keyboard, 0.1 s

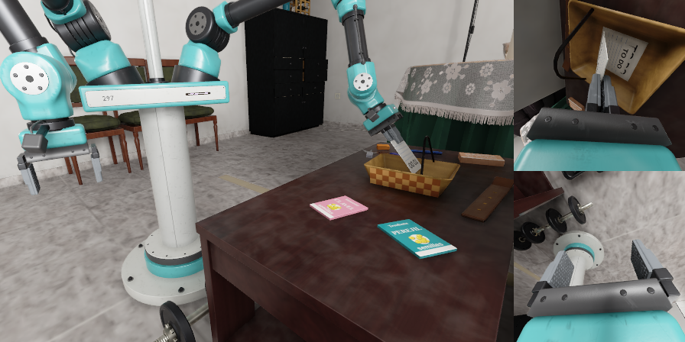R -379 172 489, 0 100 1, -84 0 -54, 94. L 424 189 804, 48 77 -43, -57 64 51, 3. Camera 822, -1 32 95, 100 4 0

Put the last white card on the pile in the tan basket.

L> d4 f8 s5
